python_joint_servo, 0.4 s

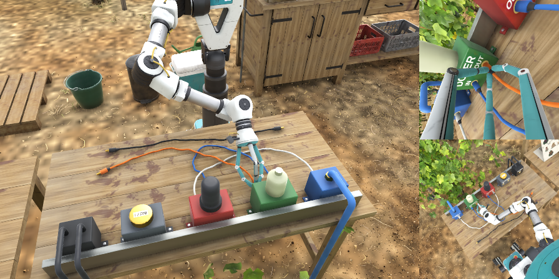R joints 78 27 -114 96 12 -64 -73, 746 -47 814, 79 -2 -61, -61 2 -79, 8, tips 0 -7 196, 11 7 199, -9 6 199. Torso joints 334. Base. Camera 1381 -362 1705, -70 16 -69, 24 97 -1
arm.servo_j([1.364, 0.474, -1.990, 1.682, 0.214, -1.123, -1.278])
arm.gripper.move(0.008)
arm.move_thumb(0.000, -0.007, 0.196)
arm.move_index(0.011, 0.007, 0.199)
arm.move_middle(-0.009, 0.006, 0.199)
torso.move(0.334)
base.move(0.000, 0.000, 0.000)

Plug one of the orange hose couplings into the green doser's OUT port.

arm.servo_j([1.369, 0.460, -1.983, 1.634, 0.225, -1.094, -1.291])
arm.gripper.move(0.000)
arm.move_thumb(0.000, -0.004, 0.195)
arm.move_index(-0.008, -0.005, 0.191)
arm.move_middle(0.009, -0.005, 0.191)
